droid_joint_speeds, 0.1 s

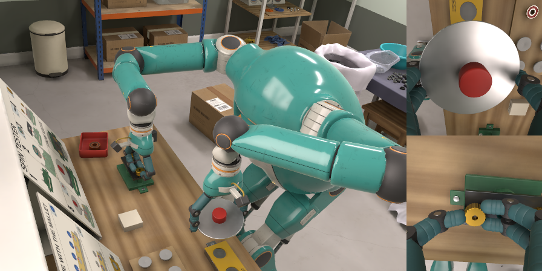R joints 111 44 -66 103 86 -96 164, 484 -30 43, 1 0 -100, 15 -99 1, 16, tips 0 -18 130, 12 15 130, -12 15 130. L joints 149 97 -106 129 -72 83 58, 414 273 128, 0 0 -100, 100 0 0, 93, tips 0 58 145, 12 -54 147, -12 -51 147. Torso joints 296. Base. Camera 804 803 797, -43 -70 -56, -88 46 10

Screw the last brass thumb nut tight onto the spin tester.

[-0.01, 0.00, 0.01, -0.02, 0.03, 0.01, -1.66, 0.85, 0.000, -0.013, 0.001, 0.000, 0.021, 0.002, 0.000, 0.019, 0.002, 0.00, 0.00, 0.00, 0.00, 0.00, 0.00, 0.00, 0.38, 0.000, 0.000, 0.000, 0.000, 0.000, 0.000, 0.000, 0.000, 0.000, 0.000, 0.000, 0.000, 0.00]
